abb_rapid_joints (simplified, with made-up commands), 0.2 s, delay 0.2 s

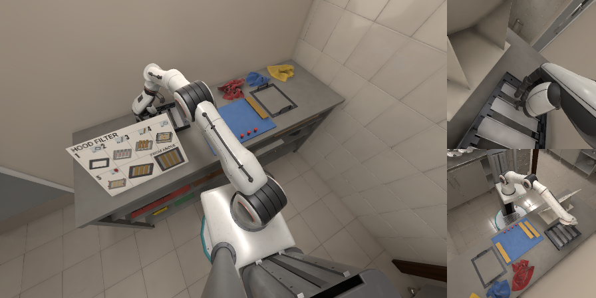R joints -20 61 52 -121 -74 106, 713 368 931, 4 -3 -100, -11 99 -3, 7, tips 21 53 177, 34 80 178, 9 81 178, -14 56 91, -30 56 83. Torso joints 591. Base. Camera 6 138 1640, 47 -15 -87, -31 -95 0
MoveAbsJ [-19.7,60.5,52.3,-120.5,-73.6,105.9], v10, fine, tool0;
g_MoveTo 6.8;
Set_thumb [21.3,52.5,176.7];
Set_index [33.8,80.3,177.9];
Set_middle [8.9,81.0,177.7];
Set_ring [-14.0,55.7,90.7];
Set_little [-30.4,55.7,83.2];
Set_torso [590.5];
Set_base [0.0,0.0,0.0];

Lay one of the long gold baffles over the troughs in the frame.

MoveAbsJ [-19.7,60.6,52.2,-120.5,-73.7,105.9], v10, fine, tool0;
g_MoveTo 22.7;
Set_thumb [20.5,36.3,179.7];
Set_index [32.8,100.4,181.9];
Set_middle [7.9,72.0,168.7];
Set_ring [-13.9,56.0,92.2];
Set_little [-30.0,55.9,83.7];
